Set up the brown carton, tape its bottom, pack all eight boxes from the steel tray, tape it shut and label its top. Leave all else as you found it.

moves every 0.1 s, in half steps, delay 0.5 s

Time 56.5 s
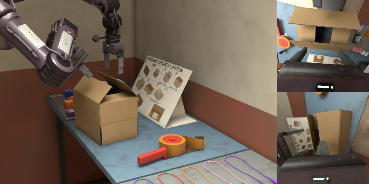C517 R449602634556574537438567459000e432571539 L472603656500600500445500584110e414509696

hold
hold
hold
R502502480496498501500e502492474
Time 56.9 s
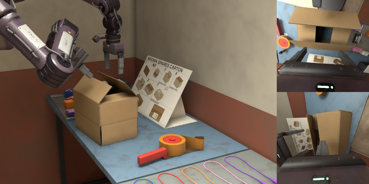C517 R449602634556574537438567459000e432572539 L472603656500600500445500584110e414509696

R509510457492494501500e510476444
R521520428482484504500e523448419
R533530407472474505500
R540536401468464504500
R544540402465458503500
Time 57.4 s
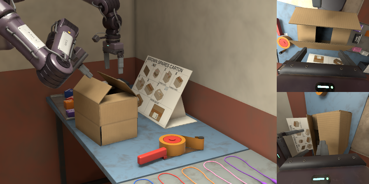C517 R449602634556574537438567459000e432572539 L472602656500600500445500584110e414509696

R548542407463452501500e485452427
R551544410464446499500e479460442
R554548412466442498500
R554548413468440498500
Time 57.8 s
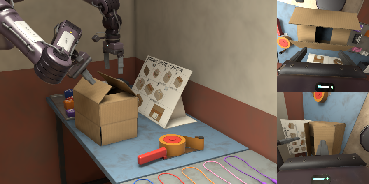C517 R454607619550580532442559443000e434563523 L472602656500600500445500584110e414508696

R554548413470438499500
R554550413474438498500
R552552414477438495500
R550552413479440494500
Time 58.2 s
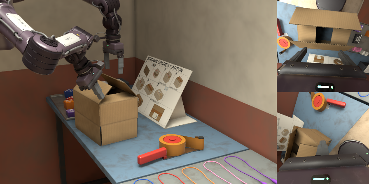C517 R465617598539589525468538413000e431551505 L472602656500600500445500584110e414509696

R546550414483446493500
R542546420487452494500
R530536436490466495500
R520524458494480496500
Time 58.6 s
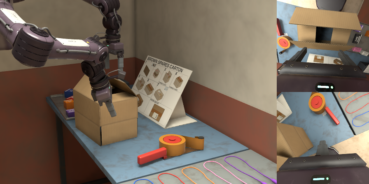C517 R478629579529594520512517402000e427545498 L472602656500600500445500584110e414509696

R507512481497490497500
R499502496
hold
hold
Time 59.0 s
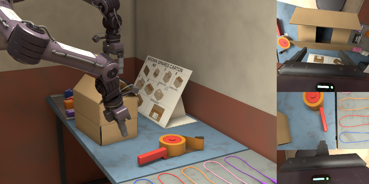C517 R489640559525595519552504415000e425543495 L472602656500600500445500584110e414509696

hold
R498498501
R499498503
R499498504
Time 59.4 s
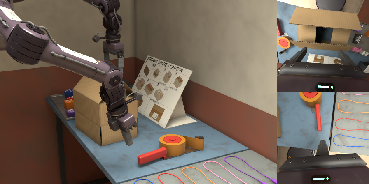C517 R492644553525595519560500420000e425543495 L472602656500600500445500584110e414509696

hold
hold
hold
R498498501 B503501500
B510505500
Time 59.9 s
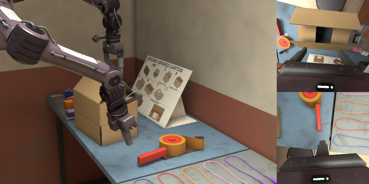C517 R492644553525595519560500420000e425543495 L472602656500600500445500584110e414509696

B519510499
B528515498
B535519498
B539521499
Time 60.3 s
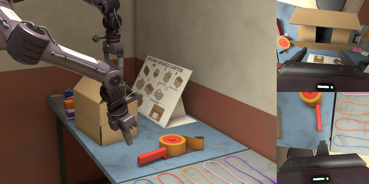C517 R492644554525595519560500420000e425543495 L472602656500600500445500584110e414509696

B539521499
B535519498
B529515498
B521510499
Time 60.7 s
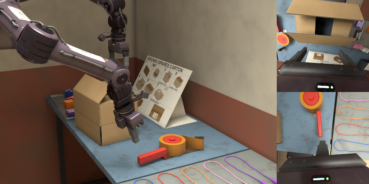C517 R499644560525595519559500420000e432543501 L480602662500600500445500584110e420509701

B511506500
hold
hold
hold
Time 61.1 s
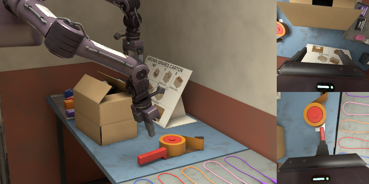C517 R514644574525595518559500419000e445543514 L495603676500600499446500584110e434509715

hold
hold
hold
hold
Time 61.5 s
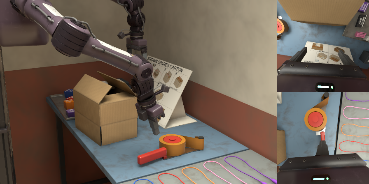C517 R516644576525595518559500419000e449542518 L497602679500600500446500584110e439508720

hold
hold
hold
R499498503500500500540
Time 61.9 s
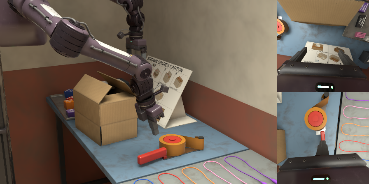C517 R516644576525595518559500419000e449543518 L497602678500600500446500584110e439509719

R501498502500500500540
R501498502500500500540
R498498501500500500540
R498498501500500500540
